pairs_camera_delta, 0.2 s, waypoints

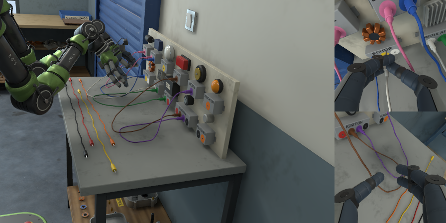R -171 -111 1307, 51 82 -28, -37 -8 -92, 20, tips 0 -19 145, 12 18 147, -12 18 146. L -165 -226 1642, 67 43 60, 12 74 -67, 0, tips 0 2 141, 12 -1 144, -12 -16 147. Base. Camera 580, 9 -91 -39

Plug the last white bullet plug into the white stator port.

R: position x=-2 y=+46 z=-60 rotation rx=-2.4 ry=+16.0 rz=+6.0 grip=+1 thumb thumb_x=+0 thumb_y=+0 thumb_z=+0 index index_x=+0 index_y=+0 index_z=+0 middle middle_x=+0 middle_y=+0 middle_z=+0 | L: position x=+10 y=+36 z=+20 rotation rx=-0.1 ry=+1.3 rz=+0.7 thumb thumb_x=+0 thumb_y=-8 thumb_z=-4 index index_x=+0 index_y=+6 index_z=-4 middle middle_x=+0 middle_y=+17 middle_z=-7
